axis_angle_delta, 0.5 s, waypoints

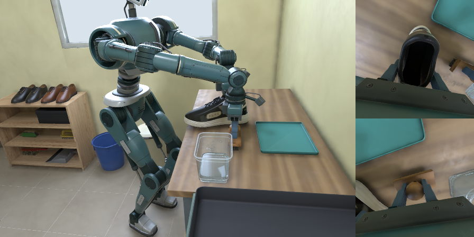R 598 -215 53, 0 0 -100, 24 -97 0, 37. L 511 -54 81, 1 1 -100, 46 -89 0, 70. Base. Camera 853 -1054 517, -46 78 -42, 87 48 -7

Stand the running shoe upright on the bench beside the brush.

right position: -0.1 -0.1 -0.7; rotation: -0.17 0.80 0.57 0.4; gripper: 0.0
left position: -0.4 -0.5 0.0; rotation: 0.00 0.00 1.00 21.8; gripper: 6.0
base: 0.0 0.1 0.0
